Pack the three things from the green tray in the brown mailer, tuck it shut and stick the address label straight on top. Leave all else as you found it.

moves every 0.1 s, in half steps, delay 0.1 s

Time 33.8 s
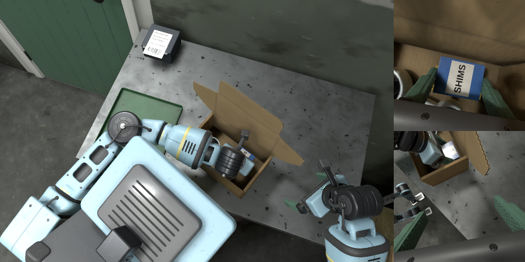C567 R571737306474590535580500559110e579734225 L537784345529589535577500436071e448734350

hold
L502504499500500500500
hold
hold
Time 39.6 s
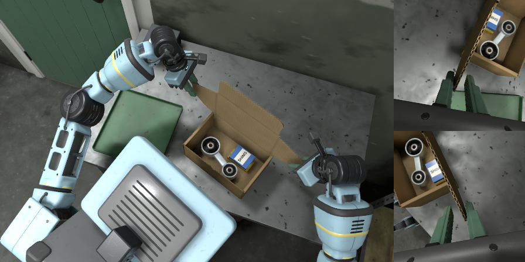C567 R571746327474590536581500559019e575736241 L498746389539590481456500410019e415729366

R500500500500500500497
L500500500500500500497
R500500500500500500497
L500500500500500500497
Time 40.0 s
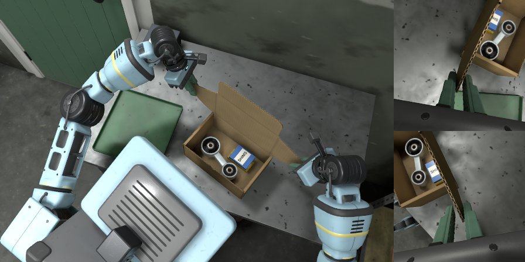C567 R571746327474590536581500559013e575736241 L498746389539590481456500410013e415729366

R500500500500500500497
L499500498500500500497
R500500500500500500497
L499500503500498500497
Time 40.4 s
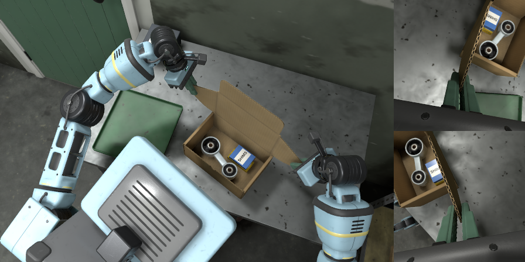C567 R571746327474590536581500559005e575736241 L498746388539590480456500410004e415729366

R500500500500500500497
hold
R502500499 L499500503
R497500495499508498500 L496500498500492500500
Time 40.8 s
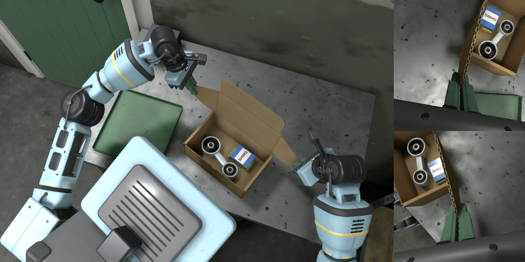C567 R570746327473590535580501559002e575736242 L498746388539590480455500410002e415729366

R489500490501514497500 L493500488500486500507
R479500485501524497507 L489500479502476499500
R472500482499532498500 L486500471500468500500
R472500485497536499500e507494470 L489500467500462500500
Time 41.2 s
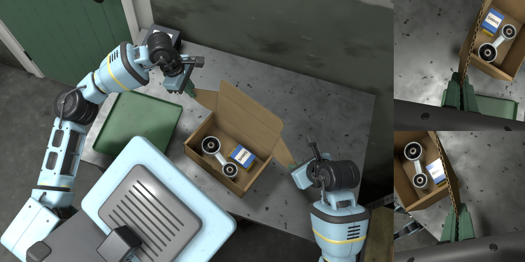C567 R567746324479590539588500548002e576737238 L496746385542590486468501405002e410730367

R472500489498536501500 L492500469499462503500
R471500492497538499500 L496502472499462503500
R471500492499538498500 L499502472500462500500
R471500495500538500500 L501502471500462500500
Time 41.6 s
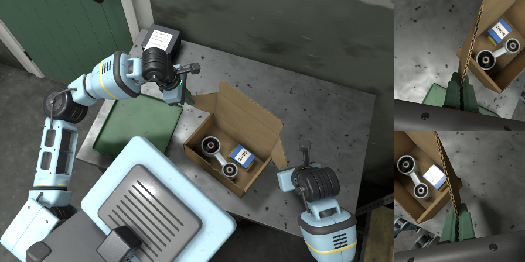C567 R562746322491590543598500521002e578736233 L495746379544590499496500400003e402730368

R472500497500538500500 L501502471500462500500
R471502499500538500500 L503502472500462500500e497480495
R472502501502538499500 L505502473502462499500
R472502504502538499500 L506504472502462499500
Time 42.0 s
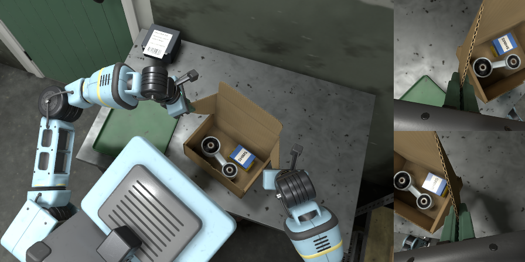C567 R556746321504589545600499492002e577734232 L495746373544589512525501403003e400727368

R472502504502538499500 L507504474502462499500
R473504505503538498500 L509504473503462498500
R473504505503538498500 L510506475502462496500
R472506508506538498500 L512506474504462495500
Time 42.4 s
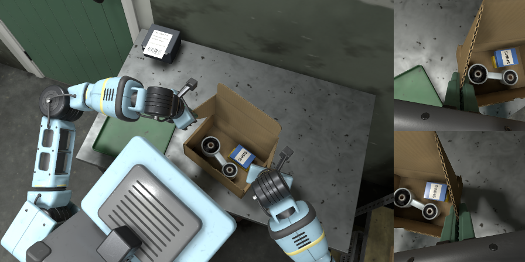C567 R550747322519587545593499464002e576731236 L497747367541587526552501415003e402723366

R474506507508536497500e487482527 L511508476505464492500
R474510507511534495500e486480526 L511510476506464491500
R475512506513532494500e485486528 L509514477509468487500
R478518502518528491500e491498523 L505518478514474484500
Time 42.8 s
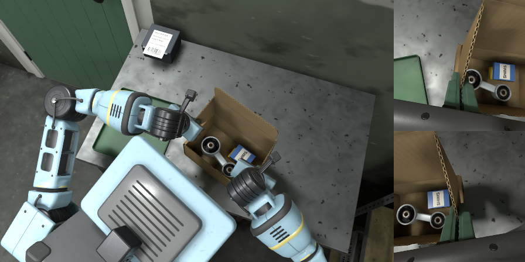C567 R544749324533583544580500440002e573727242 L499748362537583541573500432003e407720364

R479522497522520486500 L502524480519480481500
R481528493524512482500 L495530482522488479500
R486530490528504480500 L491532486526494477500
R491532489527500478500 L489534490527500478500
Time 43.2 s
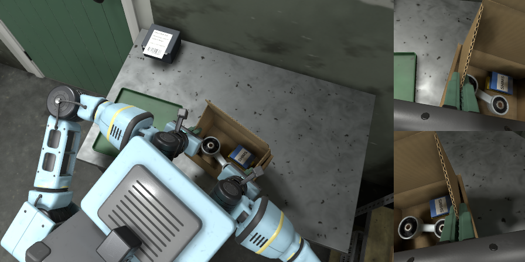C567 R540754323549569553572503430002e572728245 L499753358544569557581497442003e409720364

R494532487522498479500 L490532492526502481500e494514506
R496524490517496482500 L491526494520504487500
R497516492510496489500 L492518495512502493500
R498508497504498495500 L496510498505500497500
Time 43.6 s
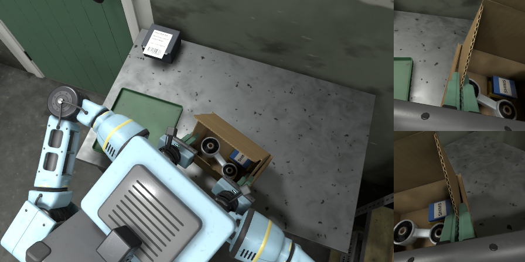C567 R539760321557552564574503432002e573733245 L498759356553551567579497439003e407723366

R499504498502500499500
L500502500499500503500
hold
hold
R499500498498500501512
